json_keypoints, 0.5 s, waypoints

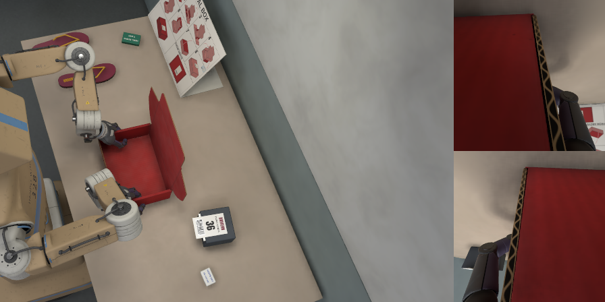R 419 -117 27, 58 -2 -82, 1 100 -2, 5, tips 0 -13 143, 0 8 142. L 422 147 20, 56 2 -83, -1 100 2, 5, tips 0 14 146, 0 -7 146. Base. Camera 234 -586 1760, 29 30 -91, 93 -32 19
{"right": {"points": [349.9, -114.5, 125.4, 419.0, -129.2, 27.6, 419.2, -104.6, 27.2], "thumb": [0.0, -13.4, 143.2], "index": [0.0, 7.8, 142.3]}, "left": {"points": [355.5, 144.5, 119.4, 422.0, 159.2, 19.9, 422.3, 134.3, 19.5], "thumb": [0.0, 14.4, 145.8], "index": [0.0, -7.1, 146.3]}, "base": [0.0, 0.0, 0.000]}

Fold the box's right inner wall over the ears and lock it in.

{"right": {"points": [356.0, -114.0, 109.3, 424.6, -127.7, 11.3, 424.9, -107.0, 10.8], "thumb": [0.0, -13.1, 143.8], "index": [0.0, 4.7, 142.4]}, "left": {"points": [353.5, 144.5, 110.6, 422.7, 156.8, 12.8, 422.9, 136.8, 12.5], "thumb": [0.0, 8.2, 143.6], "index": [0.0, 1.7, 142.4]}, "base": [0.3, 0.0, 0.000]}
